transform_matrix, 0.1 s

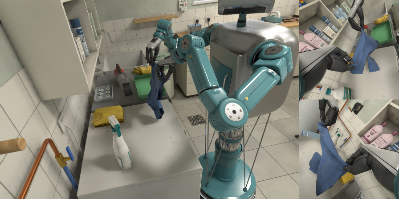R 444 -176 1182, 18 13 -98, 77 60 22, 0, tips 15 39 125, 21 51 126, 6 49 125. L 422 57 1181, 12 -12 -99, -67 72 -17, 0, tips 14 -46 124, 24 -57 124, 3 -56 125. Base. Camera 578 795 1555, -8 -84 -53, -98 16 -10
right matrix: -0.616 0.768 0.178 0.444 0.788 0.602 0.131 -0.176 -0.007 0.221 -0.975 1.182; gripper: 0.000; thumb: 0.015 0.039 0.125; index: 0.021 0.051 0.126; middle: 0.006 0.049 0.125
left matrix: -0.729 -0.675 0.118 0.422 -0.685 0.719 -0.121 0.057 -0.003 -0.169 -0.986 1.181; gripper: 0.000; thumb: 0.014 -0.046 0.124; index: 0.024 -0.057 0.124; middle: 0.003 -0.056 0.125
base: 0.000 0.000 0.000

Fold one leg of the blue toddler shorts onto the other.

right matrix: -0.591 0.782 0.196 0.430 0.806 0.574 0.143 -0.171 -0.001 0.242 -0.970 1.206; thumb: 0.019 0.072 0.108; index: 0.019 0.027 0.114; middle: 0.005 0.040 0.119
left matrix: -0.750 -0.648 0.132 0.423 -0.661 0.737 -0.141 0.064 -0.006 -0.193 -0.981 1.205; thumb: 0.019 -0.077 0.108; index: 0.020 -0.039 0.116; middle: 0.004 -0.046 0.120
